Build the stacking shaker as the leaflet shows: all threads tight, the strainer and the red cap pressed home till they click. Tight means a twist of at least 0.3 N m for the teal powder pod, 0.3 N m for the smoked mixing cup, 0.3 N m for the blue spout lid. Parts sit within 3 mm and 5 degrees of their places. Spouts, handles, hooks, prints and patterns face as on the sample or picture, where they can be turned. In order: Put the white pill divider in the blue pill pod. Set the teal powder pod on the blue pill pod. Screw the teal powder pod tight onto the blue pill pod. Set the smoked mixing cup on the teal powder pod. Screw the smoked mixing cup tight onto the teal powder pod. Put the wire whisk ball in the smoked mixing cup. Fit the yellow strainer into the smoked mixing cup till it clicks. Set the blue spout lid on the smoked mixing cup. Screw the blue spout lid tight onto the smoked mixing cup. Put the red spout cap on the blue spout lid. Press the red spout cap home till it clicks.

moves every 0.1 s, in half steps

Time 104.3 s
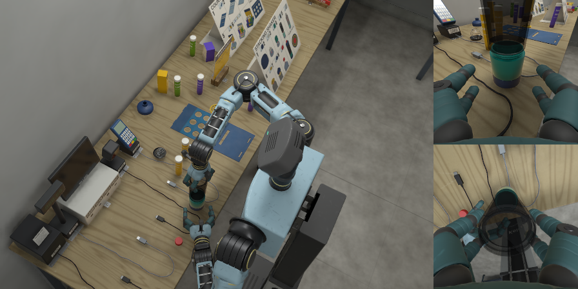C557 R510879457500600500570500572059t519464630i519539631m481537631r481467631e550810520 L512916441489526596599500512086t519551631i519449631m481449631r481551631e525863323

Ri503448476m503449476r503549476
Ri503448476m503449476r503549476
R502500499i503448476m503449476r503549476
Ri503448476m503449476r503549476
Ri503448476m503449476r503549476
Ri503448476m503449476r503549476
Ri503448476m503449476r503549476
R501500498i503448476m503449476r503549476
Ri503448476m503449476r503549476
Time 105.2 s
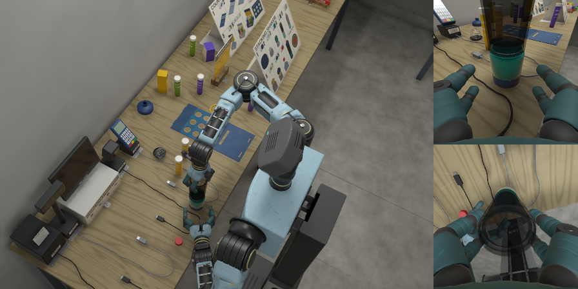C557 R510879457500600500570500572059t519464630i519539631m481537631r481467631e550810520 L512916441489526596599500512086t519551631i519449631m481449631r481551631e525863323

Ri503448476m503449476r503549476
Ri503448476m503449476r503549476
Ri503448476m503449476r503549476
Ri503448476m503449476r503549476
R504500499i503448476m503449476r503549476
R504506499i503448476m503449476r503549476
R504510499500510500500i503448476m503449476r503549476
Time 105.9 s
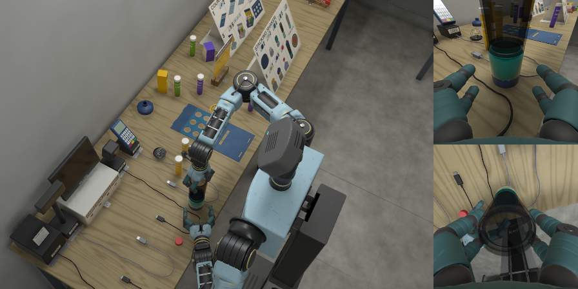C557 R510880457500600500570500572059t519464630i519539631m481537631r481467631e550810520 L512916441489526596599500512086t519551631i519449631m481449631r481551631e525863323

R502512499500538500500i503448476m503449476r503549476
R502514499500570500500i503448476m503449477r503549476
R502516501500604500500i503448476m503449477r503549476
R502516501500626500500i503448477m503449477r503549476
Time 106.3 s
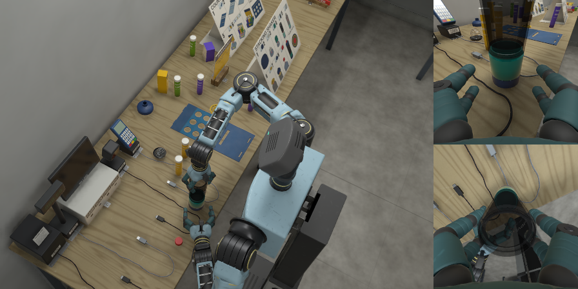C557 R510880456500600500588500548059t519464630i519539631m481537631r481467631e550812520 L512916441489526596599500512086t519551631i519449631m481449631r481551631e525862323

R502516501500640500500
R502518501498644499500
R504518501498646499500
R504518501499646498500
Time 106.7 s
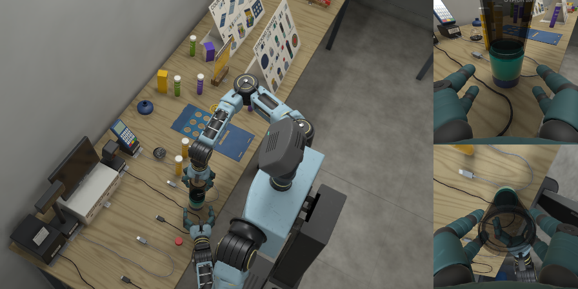C557 R509880457500600500597500474059t519464630i519539631m481537631r481467631e551815520 L512916441489526596599500512086t519551631i519449631m481449631r481551631e525863323

R504518501499646498500
R504518499499646498500
R504518499499646498500
R504518499499646498500
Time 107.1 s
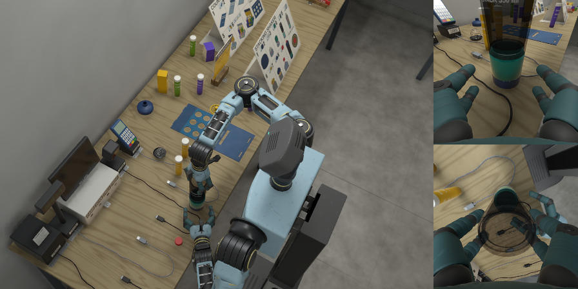C557 R510880457499600500549500413059t519464630i519539631m481537631r481467631e552818520 L512916441489526596599500512086t519551631i519449631m481449631r481551631e525863323

R504518499499646498500
R504518499499646498500
R504518499500646500500
R504518499500646500500
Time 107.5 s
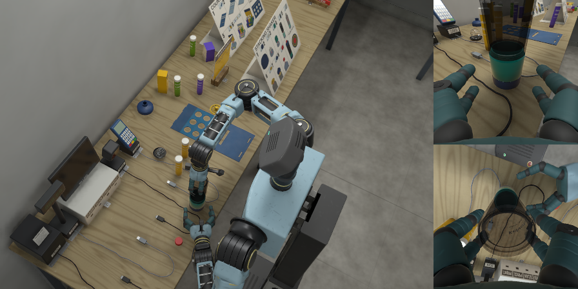C557 R510880457500600500471500404059t519464630i519539631m481537631r481467631e552822520 L512916441489526596599500512086t519551631i519449631m481449631r481551631e525863323

R502520499498646501500
R502520499498646499500
R499520498498646499500
R500518500499646498500
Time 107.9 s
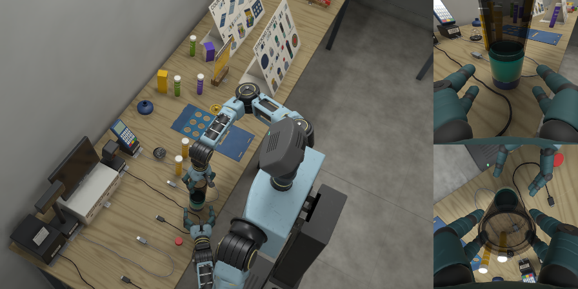C557 R510881457500600500411500453059t519464630i519539631m481537631r481467631e554826519 L512916441489526596599500512086t519551631i519449631m481449631r481551631e525863323

R499518498500646500500
R500520500500646500500
R500520500500646500500
R500518500500646500500
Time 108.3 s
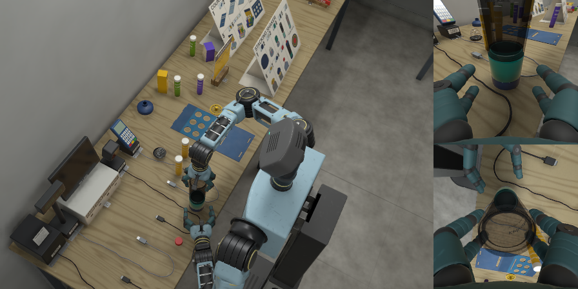C557 R510881456500600500405500531059t519464630i519539631m481537631r481467631e555831518 L512916441489526596599500512086t519551631i519449631m481449631r481551631e525863323

R500518500500646500500
R499518502500646500500
R499518502500646500500
R499518502500640500500
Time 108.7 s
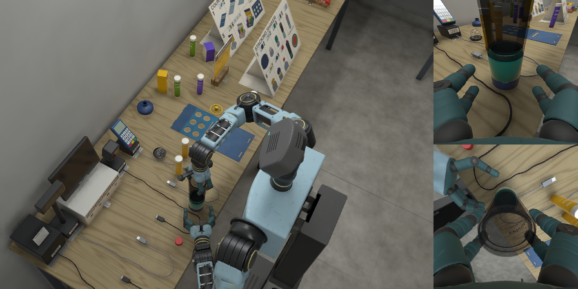C557 R510881456500600500455500590059t519464630i519539631m481537631r481467631e556837516 L512916441489526596599500512086t519551631i519449631m481449631r481551631e525863323

R501520502500626500500
R501518504500600500500
R501518504500564500500
hold
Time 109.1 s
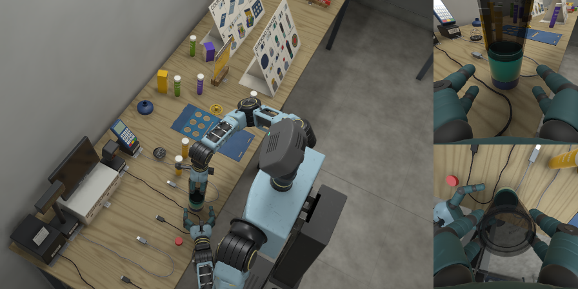C557 R510881456500600500513500599059t519464630i519539631m481537631r481467631e557841514 L512916441489526596599500512086t519551631i519449631m481449631r481551631e525863323

hold
hold
hold
R501502504t500530492i500454484m500455483r500543482
Rt500513498i500479497m500480496r500520496
